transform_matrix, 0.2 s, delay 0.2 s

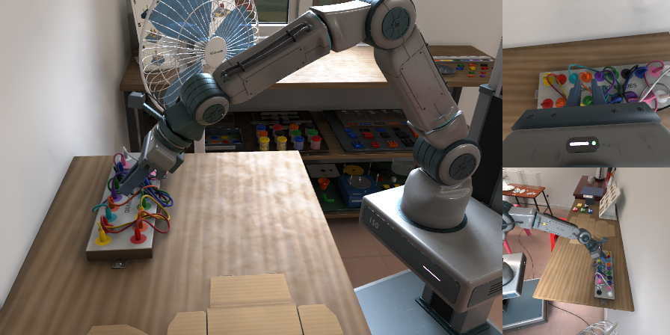R 751 -116 76, 63 -22 -75, -34 -94 0, 19. Camera 869 646 545, -38 -78 -50, -90 43 2
matrix: 0.702 -0.338 0.627 0.751 -0.254 -0.941 -0.222 -0.116 0.665 -0.004 -0.747 0.076; gripper: 0.019

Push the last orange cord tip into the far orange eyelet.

matrix: 0.812 -0.338 0.476 0.711 -0.292 -0.941 -0.170 -0.103 0.505 -0.001 -0.863 0.130; gripper: 0.050
